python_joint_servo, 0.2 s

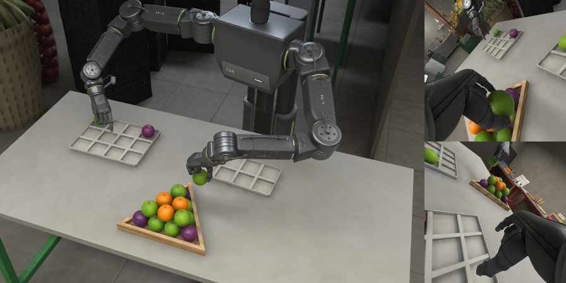R joints 80 86 -106 92 140 -46 -82, 436 -401 116, 6 13 -99, 52 84 14, 47, tips 13 -1 105, 13 80 106, 5 36 62, -9 33 56, -18 33 50. L joints 65 37 -69 93 95 -67 -42, 507 69 164, -1 0 -100, -2 100 0, 31, tips 12 -9 105, 12 -67 105, 5 -38 53, -8 -35 47, -18 -35 43. Torso joints 780. Base. Camera 1379 689 1191, -64 -42 -64, -56 83 1
right.servo_j([1.398, 1.494, -1.844, 1.608, 2.436, -0.805, -1.434])
right.gripper.move(0.047)
right.move_thumb(0.013, -0.001, 0.105)
right.move_index(0.013, 0.080, 0.106)
right.move_middle(0.005, 0.036, 0.062)
right.move_ring(-0.009, 0.033, 0.056)
right.move_little(-0.018, 0.033, 0.050)
left.servo_j([1.139, 0.654, -1.206, 1.619, 1.654, -1.171, -0.726])
left.gripper.move(0.031)
left.move_thumb(0.012, -0.009, 0.105)
left.move_index(0.012, -0.067, 0.105)
left.move_middle(0.005, -0.038, 0.053)
left.move_ring(-0.008, -0.035, 0.047)
left.move_little(-0.018, -0.035, 0.043)
torso.move(0.780)
base.move(0.000, 0.000, 0.000)

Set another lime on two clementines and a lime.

right.servo_j([1.330, 1.543, -1.854, 1.433, 2.608, -0.971, -1.731])
right.move_index(0.013, 0.081, 0.106)
right.move_ring(-0.009, 0.034, 0.055)
right.move_little(-0.017, 0.033, 0.049)
left.servo_j([1.211, 0.523, -1.220, 1.358, 1.642, -1.154, -0.724])
left.gripper.move(0.016)
left.move_thumb(0.014, -0.021, 0.104)
left.move_index(0.014, -0.055, 0.103)
left.move_middle(0.005, -0.037, 0.053)
left.move_ring(-0.008, -0.035, 0.048)
left.move_little(-0.018, -0.034, 0.044)
